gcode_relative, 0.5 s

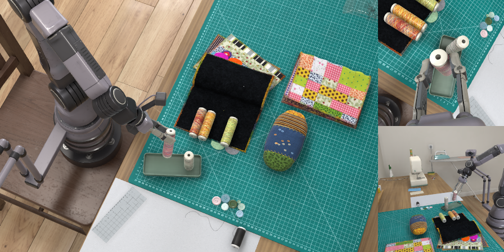R 301 -54 127, 58 18 -79, 68 -65 35, 24. Camera 586 -585 1550, -16 37 -92, 92 39 0

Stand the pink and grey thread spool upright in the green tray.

G91 G1 X5.7 Y-32.7 Z-19.3 A19.0 B1.1 C-8.2 S15.3
